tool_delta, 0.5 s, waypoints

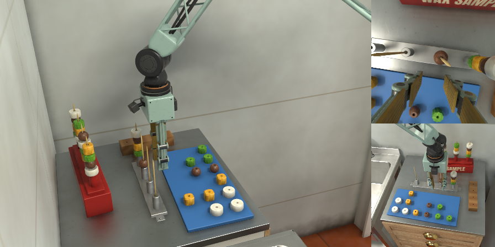R -105 712 1110, -1 100 1, -31 -1 95, 52. Camera 1689, -1 47 88, 100 3 0

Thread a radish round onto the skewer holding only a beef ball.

R364363500501499503501
